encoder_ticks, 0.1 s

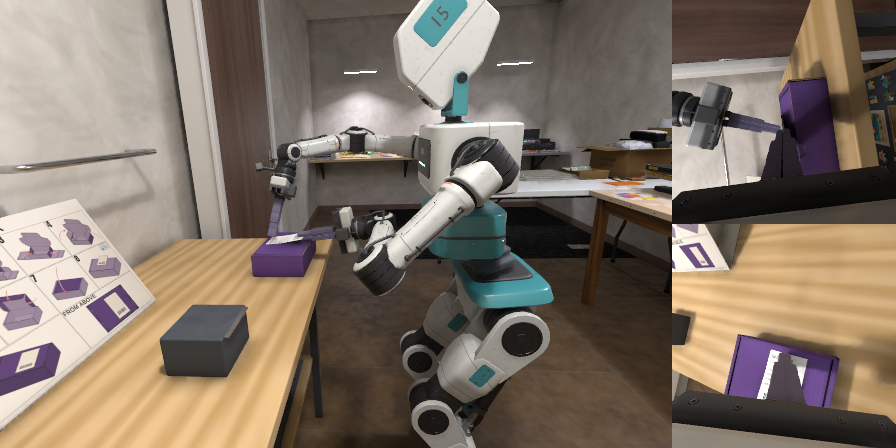R joints 98 24 -99 75 104 -61 49, 597 -33 891, 20 37 -91, 5 -93 -37, 0. L joints 50 19 -92 118 -30 -87 -3, 501 -25 881, 96 -20 -17, -18 0 -98, 0. Torso joints 285. Base. Camera 302 1004 1206, 9 -96 -27, -100 -8 -4
3159,2317,917,2902,3227,1349,2600,0,2622,2269,997,3395,1705,1055,2018,0,285,0,0,2048

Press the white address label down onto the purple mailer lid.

3150,2318,915,2906,3219,1359,2602,0,2622,2270,997,3395,1705,1055,2019,0,285,0,0,2048
